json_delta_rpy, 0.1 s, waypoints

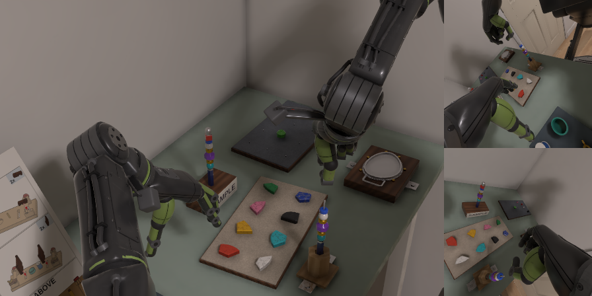R 343 -138 183, 0 1 -100, 49 -87 -1, 13, tips 18 27 106, 17 67 108, 7 44 74, -10 41 65, -22 40 58. L 494 56 137, -2 0 -100, 42 91 -1, 96, tips 15 12 123, 21 -106 124, 4 -106 125, -13 -107 122, -28 -104 102. Base. Camera 65 609 789, 44 -69 -57, -86 -52 -3

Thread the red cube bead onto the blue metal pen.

{"right": {"position": {"x": 27.7, "y": -46.2, "z": -0.1}, "rotation": {"roll": -0.2, "pitch": -0.1, "yaw": -0.5}, "grip": 0.15, "thumb": {"thumb_x": 0.0, "thumb_y": -0.1, "thumb_z": 0.0}, "index": {"index_x": 0.0, "index_y": 0.9, "index_z": -0.2}, "middle": {"middle_x": 0.0, "middle_y": 0.2, "middle_z": -1.4}, "ring": {"ring_x": 0.0, "ring_y": -1.0, "ring_z": 0.6}, "little": {"little_x": 1.0, "little_y": -1.0, "little_z": 0.9}}, "left": {"position": {"x": 0.2, "y": -0.2, "z": -0.2}, "rotation": {"roll": 0.0, "pitch": -0.2, "yaw": 0.5}}, "base": {"forward": 0.2, "left": 0.2, "turn_left": 0.0}}
